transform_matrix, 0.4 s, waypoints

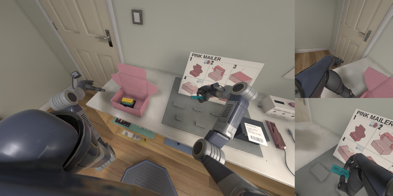R 605 -117 97, -11 35 -93, 96 29 0, 11, tips 18 29 107, 18 63 108, 6 45 63, -10 42 56, -22 42 51. L 397 483 172, 76 -20 -62, -26 -97 0, 96, tips 15 12 123, 21 -106 124, 4 -106 125, -13 -107 122, -28 -104 102. Base. Head 22 50. Camera 105 30 587, 59 24 -77, 38 -93 0
right matrix: -0.275 0.956 -0.105 0.605 0.888 0.294 0.353 -0.117 0.369 0.004 -0.930 0.097; gripper: 0.011; thumb: 0.018 0.029 0.107; index: 0.018 0.063 0.108; middle: 0.006 0.045 0.063; ring: -0.010 0.042 0.056; little: -0.022 0.042 0.051
left matrix: 0.596 -0.257 0.761 0.397 -0.160 -0.967 -0.201 0.483 0.787 -0.002 -0.617 0.172; gripper: 0.096; thumb: 0.015 0.012 0.123; index: 0.021 -0.106 0.124; middle: 0.004 -0.106 0.125; ring: -0.013 -0.107 0.122; little: -0.028 -0.104 0.102
base: 0.000 0.000 0.000
head: 0.388 0.872

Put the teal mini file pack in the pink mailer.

right matrix: -0.233 0.968 -0.093 0.519 0.898 0.251 0.363 0.002 0.374 0.001 -0.927 0.110; gripper: 0.000; thumb: 0.018 0.034 0.104; index: 0.019 0.057 0.105; middle: 0.006 0.045 0.062; ring: -0.010 0.042 0.057; little: -0.021 0.042 0.051
left matrix: 0.596 -0.257 0.761 0.397 -0.160 -0.966 -0.201 0.483 0.787 -0.002 -0.617 0.172
